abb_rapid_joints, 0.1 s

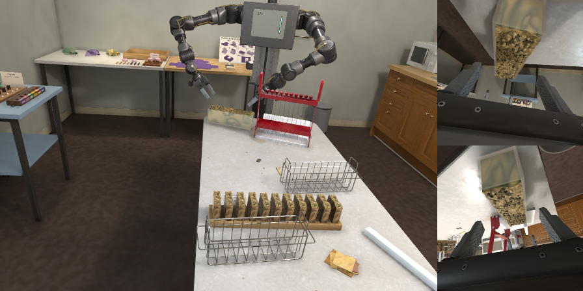R joints 66 61 -112 100 -22 15 -140, 421 -289 172, 7 67 -74, -99 11 0, 92. L joints 70 20 -114 92 -22 2 -122, 449 -15 172, -7 -67 -74, 99 -11 0, 92. Torso joints 898. Base. Camera 2261 153 750, -88 -17 -44, -23 97 7
T_ROB_R: MoveAbsJ [66.4,61.2,-112.4,99.9,-21.8,15.1,-140.3], vmax, fine, tool0;
T_ROB_R: g_MoveTo 91.7;
T_ROB_L: MoveAbsJ [70.3,20.2,-114.3,91.6,-22.1,1.9,-122.2], vmax, fine, tool0;
T_ROB_L: g_MoveTo 92.2;
Set_torso [897.6];
Set_base [0.0,0.0,0.0];

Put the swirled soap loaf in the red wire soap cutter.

T_ROB_R: MoveAbsJ [66.3,61.5,-112.5,99.9,-21.7,15.3,-140.5], vmax, fine, tool0;
T_ROB_L: MoveAbsJ [70.4,20.0,-114.3,91.8,-22.2,1.6,-122.0], vmax, fine, tool0;
Set_base [0.4,0.0,1.9];
